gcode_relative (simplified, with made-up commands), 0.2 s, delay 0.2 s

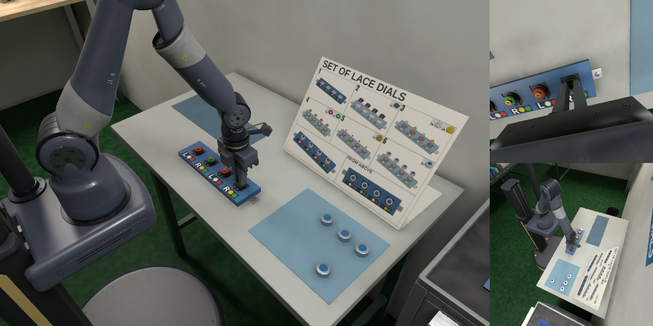R 400 -123 42, 1 1 -100, 1 -100 -1, 11. Base. Camera -6 -703 710, 45 61 -65, 77 -63 -6

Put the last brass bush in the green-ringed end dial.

G91 G1 X0.5 Y0.1 Z-0.4 A0.0 B0.0 C0.0 S22.9
